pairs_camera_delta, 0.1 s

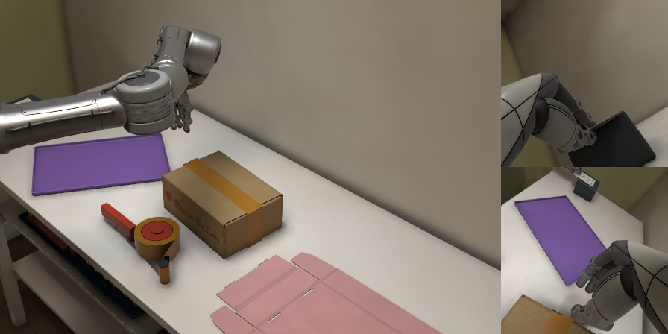R -176 -106 1685, 7 93 37, -63 -24 74, 27, tips 15 29 134, 25 72 135, 6 73 135, -11 73 132. L -740 -163 1992, 59 2 81, -31 93 20, 2, tips 17 -39 135, 25 -57 136, 7 -57 136, -12 -56 132. Base. Camera 1046, 1 -84 -55

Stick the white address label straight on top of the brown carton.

R: position x=+0 y=+0 z=+0 grip=+1 thumb thumb_x=+0 thumb_y=-1 thumb_z=+0 index index_x=+0 index_y=+1 index_z=+0 middle middle_x=+0 middle_y=+1 middle_z=+0 ring ring_x=+0 ring_y=-1 ring_z=-1 | L: position x=+0 y=+0 z=+1 rotation rx=-0.1 ry=+0.0 rz=+0.1 grip=-2 thumb thumb_x=+1 thumb_y=-14 thumb_z=-5 index index_x=-2 index_y=+10 index_z=-4 middle middle_x=-1 middle_y=+2 middle_z=-3 ring ring_x=+0 ring_y=+5 ring_z=+0
